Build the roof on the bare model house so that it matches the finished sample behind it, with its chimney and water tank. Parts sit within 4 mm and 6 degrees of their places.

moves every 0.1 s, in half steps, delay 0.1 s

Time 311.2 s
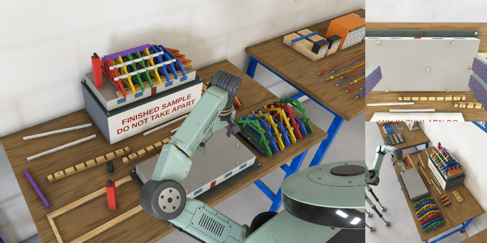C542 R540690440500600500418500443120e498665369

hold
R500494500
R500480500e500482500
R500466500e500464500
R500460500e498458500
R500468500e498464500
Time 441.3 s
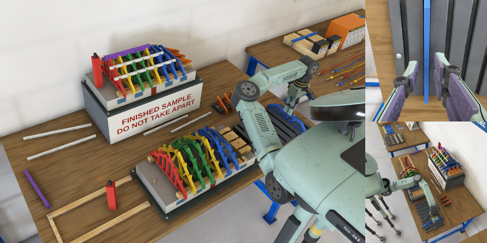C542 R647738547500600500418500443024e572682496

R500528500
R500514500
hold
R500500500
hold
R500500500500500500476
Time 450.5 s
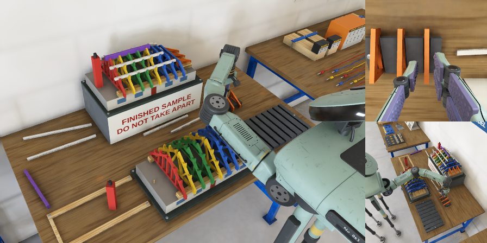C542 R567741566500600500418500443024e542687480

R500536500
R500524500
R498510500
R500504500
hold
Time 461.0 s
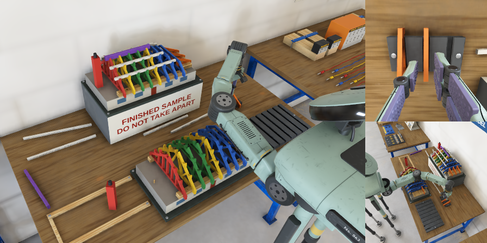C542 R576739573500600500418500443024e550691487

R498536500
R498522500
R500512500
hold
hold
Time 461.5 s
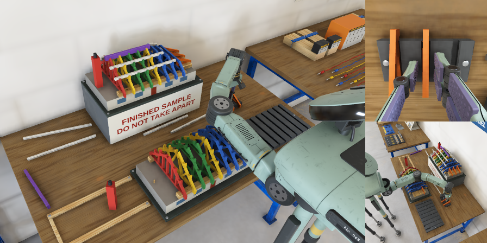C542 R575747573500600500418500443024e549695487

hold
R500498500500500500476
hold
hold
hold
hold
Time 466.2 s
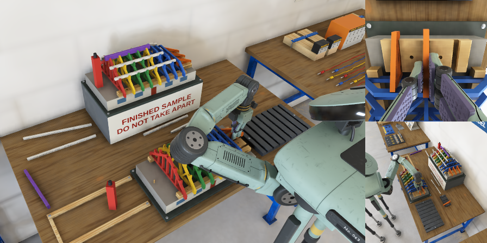C542 R571729493501600500557500418006e516673421

hold
R496502497
R495506495498500500500
R494508497
R496510499
R500510500
R500510500
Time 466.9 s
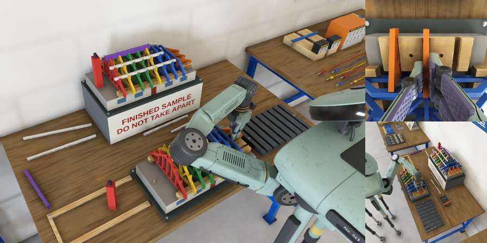C542 R570731492501600499557499418006e516674420

R500510500
R500510500
R500508500
hold
hold
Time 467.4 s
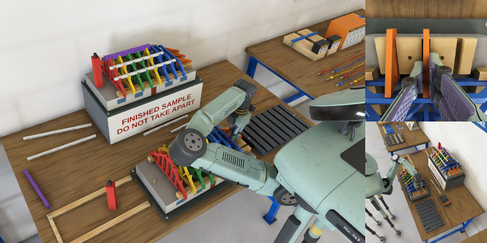C542 R570733492501600500557499418006e516675420

R500502500500500500517
hold
hold
hold
hold
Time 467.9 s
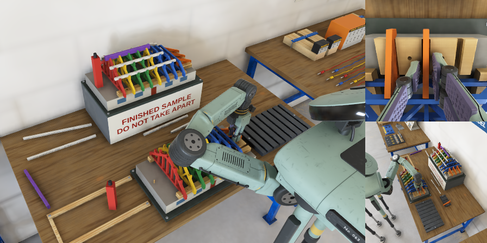C542 R570734492501600500557499418022e516675420

hold
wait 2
R500488500
R500472500
R500452500
R501438506500502500500
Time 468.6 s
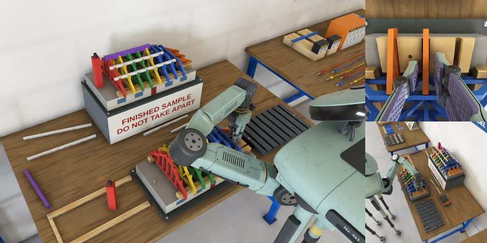C542 R570731492501600500557499418024e516674420

R504448531500510500500
R509466557500520500500
R511484567500528500500
R512496565500534500500
R512504565500536500500
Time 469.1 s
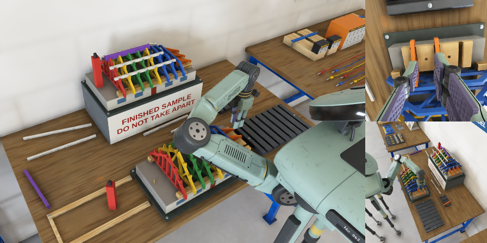C542 R572719503501600499545499411024e519670430

R512508565502534500500
R512508565502536500500
R510508561502536500500
R510510563502536500500
R512510565502536502500
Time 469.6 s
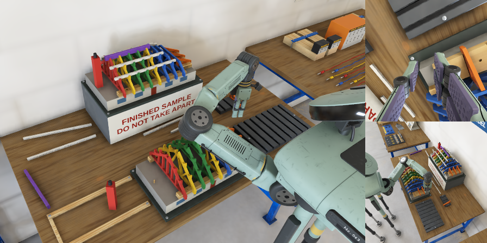C542 R575721520501600499512499401024e523674448

R512510563502534500500
R512510563502534500500
R510510563502536500500
R510508563502536500500
R512508563502536500500
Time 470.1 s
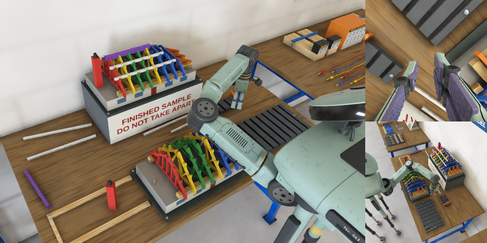C542 R578723538500600499478499402024e530679464

R512510563502534500500
R510510563502534500500
R510508563502534500500
R510510565502536500500
R510512563502536500500
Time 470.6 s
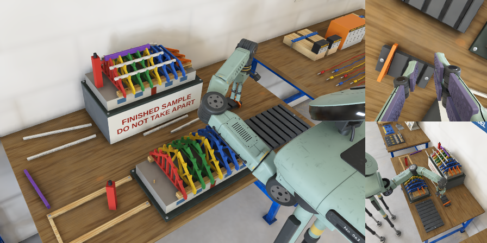C542 R581726556500600499447499415024e541682477

R510514561504534501500
R510516561504534501500
R510522561502532500500
R511526557502528500500
R506530542502516500500
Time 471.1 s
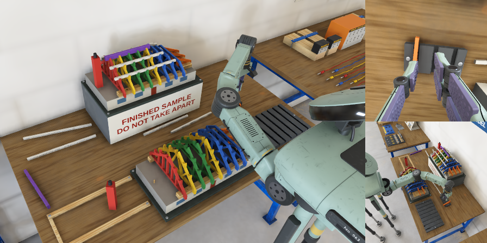C542 R584730573500600499422500437024e555686489

R504526523502506500500
R500514510
hold
hold
R500500500
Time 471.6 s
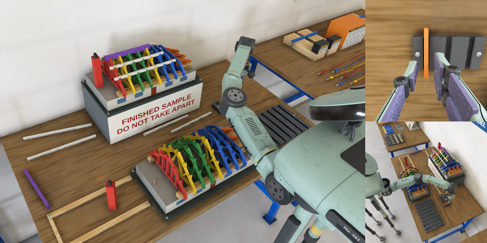C542 R585735579500600500418500443024e561689493

R500504500
R500518500
R500534500
R500544500
R500546500
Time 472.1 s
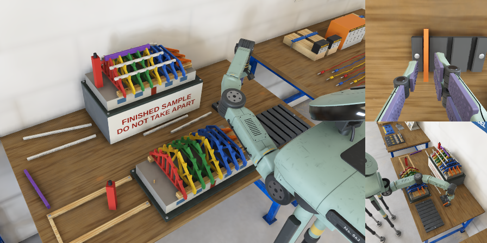C542 R585739579500600500418500443024e560690493

R500536500
R500524500
R498510500
hold
R500500500
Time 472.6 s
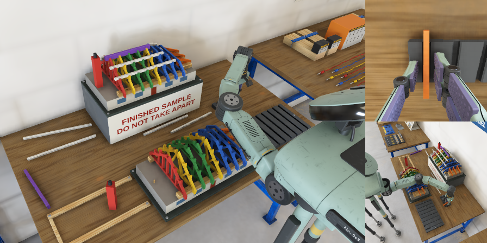C542 R585747579500600500418500443024e559694493

hold
R500500500500500500476
hold
hold
hold
hold
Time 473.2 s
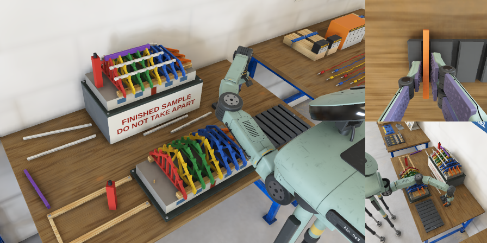C542 R585747579500600500418500443009e559694493

hold
hold
hold
hold
hold
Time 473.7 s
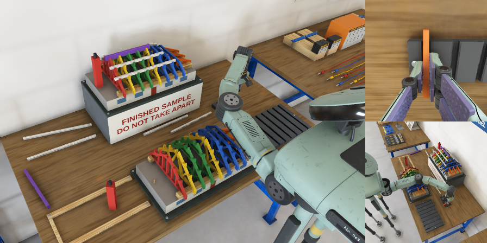C542 R585747579500600500418500443006e559694493

R500488500
R500472500
R501448496
R500434488500498500500
R497436463500488500500
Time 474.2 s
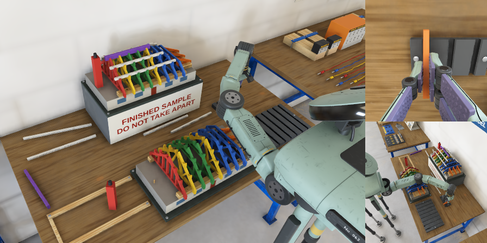C542 R585739578500600500418500443006e559691493

R495448440500478500500
R493462429500470500500
R495474430498466500500
R495480430496462499500
R495482430498462498500
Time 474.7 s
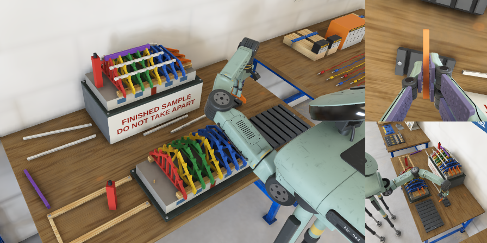C542 R584728562499600501435500424006e546684482

R496484428498464498500
R496484426498462500500
R495484430498462500500
R495482430498462500500
R494482427498464498500
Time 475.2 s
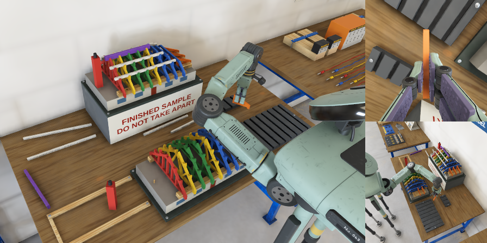C542 R582723542499600501465501406006e534679469

R496484428498464498500
R495484430498462500500
R495482430498462500500
R495482430498464500500
R495482430498464500500
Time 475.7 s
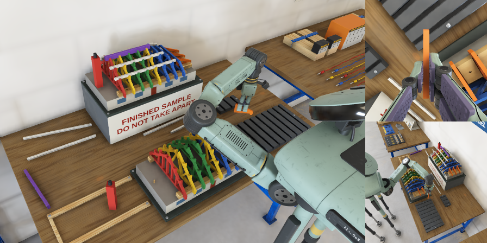C542 R581718522499600501500501400006e526673454

R496484428498462498500
R496484428498462498500
R495482430498464500500
R496482428498462500500
R496484426498462500500
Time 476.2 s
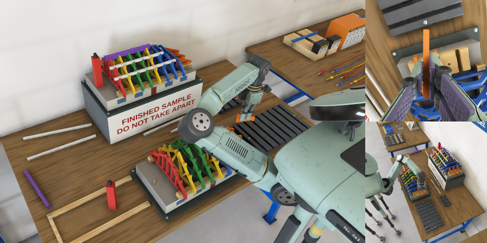C542 R580713503499600501534501406006e522668437

R496492426498464500500e485506442
R496514428498472498500e477536453
R495538432498482498500e475542450
R496560456498492500500
R499574484
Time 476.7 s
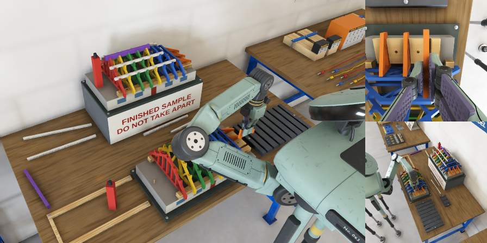C542 R579717484500600501556501417006e517671421

R500562500
R500542500
R500518500
R500504500
hold
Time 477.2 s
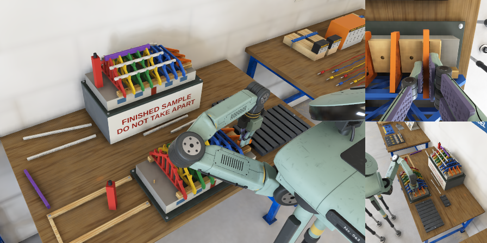C542 R578729483500600500557500418006e515677420

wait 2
R498502498
R495506495498500500500
R493508495
R496508499
R498510500
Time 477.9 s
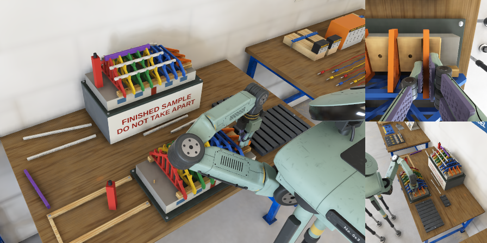C542 R577731482500600499557499418006e515677419

R500510500
R500510500
R500510500
R500508500
R500504500
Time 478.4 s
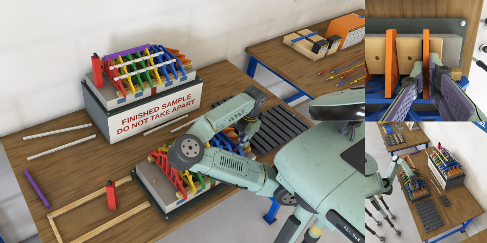C542 R577733482500600499557499418006e514679419

hold
hold
R500502500498500500517
hold
hold
hold
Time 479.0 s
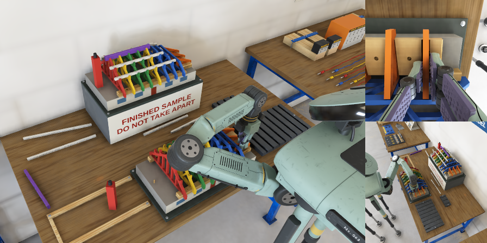C542 R577734482500600498557498418013e514679419

hold
hold
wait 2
R500488500
R500474500
R500456502
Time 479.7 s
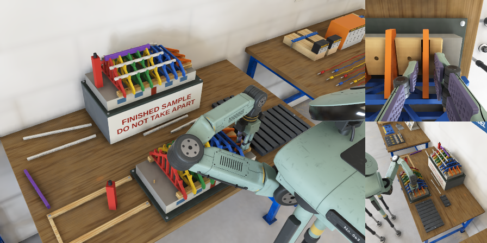C542 R577733482500600498557499418024e514678419

R496440501
R482426500
R463416501502500500500
R445420501
R431428501
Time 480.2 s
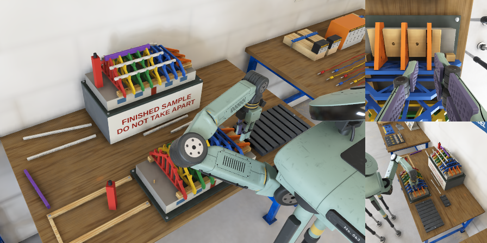C542 R573715482500600499557499418024e516673416

R429442500500500500500
R439462500e506490469
R457488500e508484469
R476510499e507488475
R488512500e503494486
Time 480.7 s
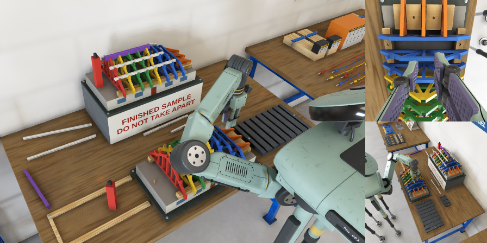C542 R557702482501600500557499418024e517671407

R496506501
hold
hold
hold
B501502501
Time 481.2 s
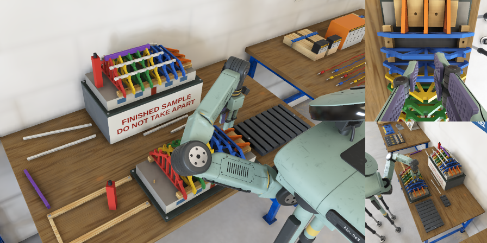C542 R556704483500600500557500418024e517670406

B503506502
B505511503
B507515504
B509519506
B510523507
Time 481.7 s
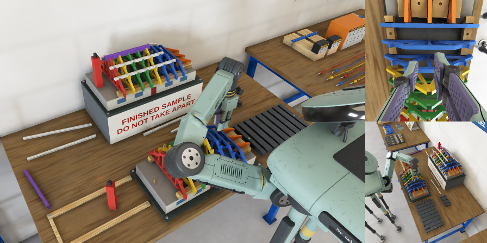C542 R549704481500600500558500418024e512670404

B512526508
B513529509
B515533511
B516535511
B517537511
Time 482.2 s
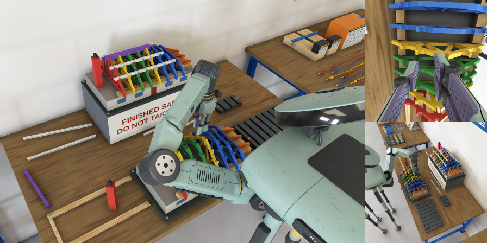C542 R528704474500600500560500420024e495670397

B518540512
B519542513
B519543514
B519544514
B519543513
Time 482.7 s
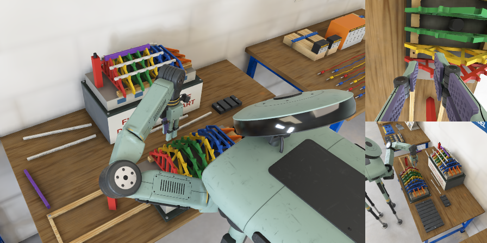C542 R498704464500600500564500423024e470670385

B520544513
B520543513
B519542513
B518540513
B517539512
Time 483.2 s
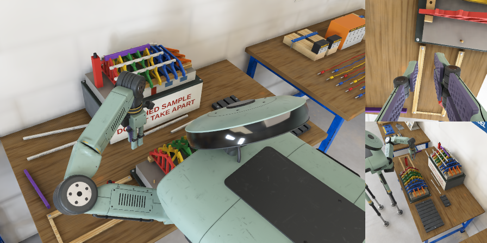C542 R468704452500600500568500427024e444670372

B516537511
B515533510
B514529510
B512527509
B511524507
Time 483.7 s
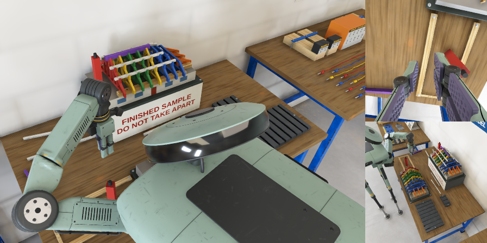C542 R445704441500600500571500430024e423670360

B509520506
R500500500 B507515505
B505511504
B504507502
hold
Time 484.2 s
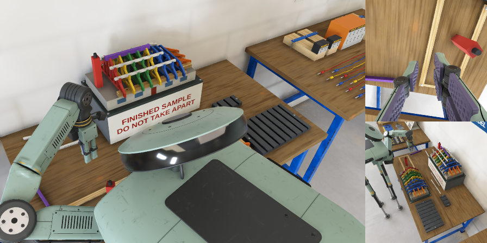C542 R434704436500600500572500431024e412671353

hold
hold
hold
hold
hold
R484512499500492500500
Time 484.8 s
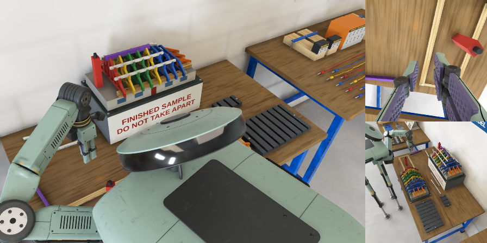C542 R433704436500600500572500431024e412670353

R466524497500484500500
R458530496500474500500
R458528494500468500500
R458528496500464500500
R458530496500462500500
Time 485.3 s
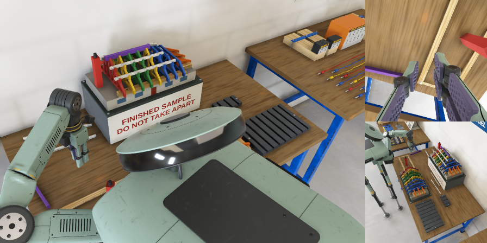C542 R425710435501600500583499445024e412673349

R458530496500462502500
R460530496500464502500
R458530496500464502500
R460528496502464500500
R460528496502464500500
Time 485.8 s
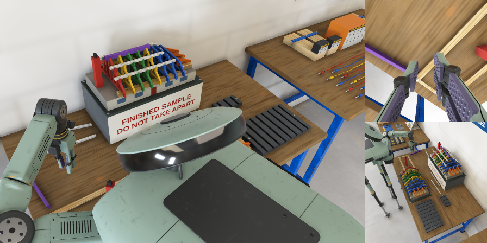C542 R414718434500600499597499478024e413674345

R458530496500464502500
R458530496500464502500
R460530496500464500500
R458530496500464500500
R458532496500462500500
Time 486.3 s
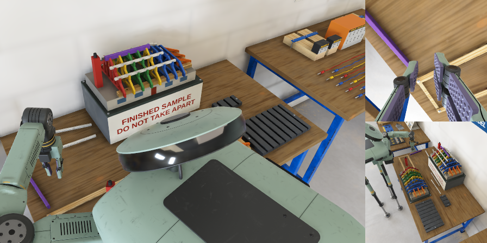C542 R403726433501600500599499512024e413675344

R462532497502464502500
R462532497502464502500
R462532497500464500500
R462534497500464500500
R464540497500464502500
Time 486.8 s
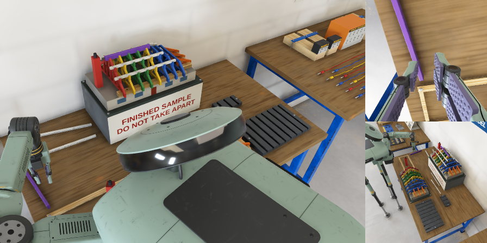C542 R392735432501600500589499546024e412677344

R468540498500468502500
R478536500500480502500
R486532497
R494518499502498500500
hold
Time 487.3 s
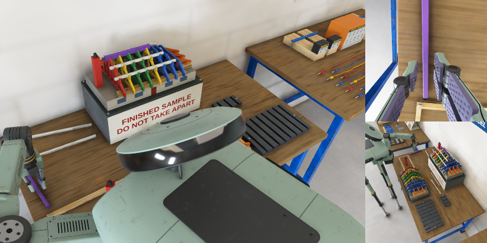C542 R384746431500600499576500565024e410681345

R500498500500500500500
hold
R500502500
R500514500
R502526500
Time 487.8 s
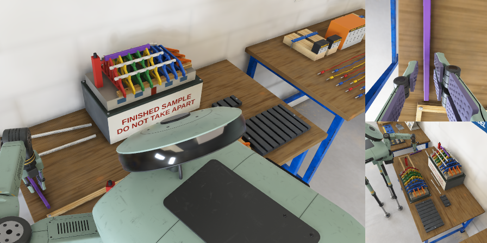C542 R384746431500600500576500565024e410681345

R502526502
R500520502
R500512500
hold
hold
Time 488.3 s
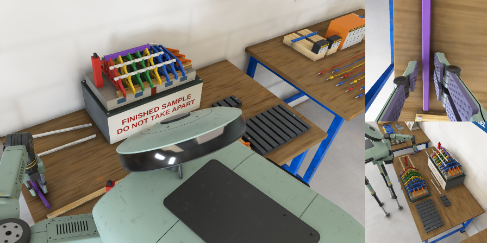C542 R384752431500600500576500565024e410684345

hold
R500500500500500500476
hold
hold
hold
hold
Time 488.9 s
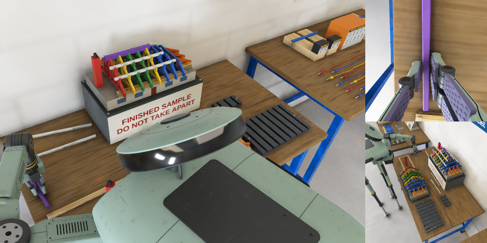C542 R384752431500600500576500565010e410684345

hold
hold
hold
hold
hold
R502484500
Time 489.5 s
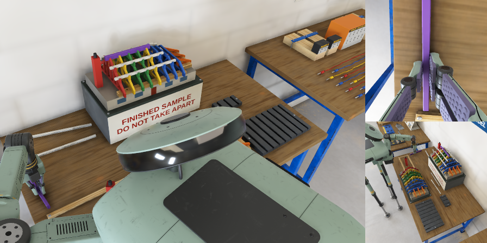C542 R384752431500600500576500565009e410684345

R508468502500502500500
R531454508500508500500
R558448517500514500500
R579448524500524500500
R589456525500534500500
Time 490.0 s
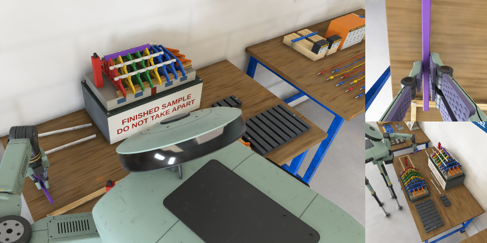C542 R391743433500600500579500561009e411679345

R592462528500538498500
R594466529498536498500
R594466529498536498500
R594466529500538498500
R596466529500538498500e483508544
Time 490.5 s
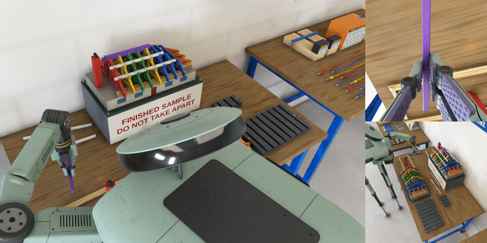C542 R416732441500600500595500532009e411672350

R597468527500536498500e477522555
R596468529500538498500e484508562
R594468529498538498500
R594466529498536498500
R595468527500536498500
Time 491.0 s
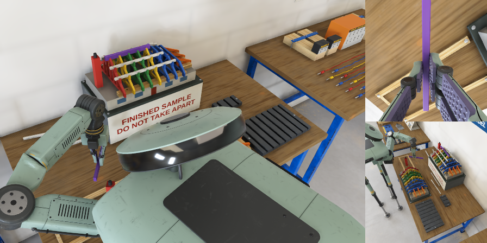C542 R442723448500600500600500496009e408672365

R597468527500538498500
R596466529500538498500
R594466529500536500500e510494596
R593468526500536500500e510510604
R593468524500536498500e524496596
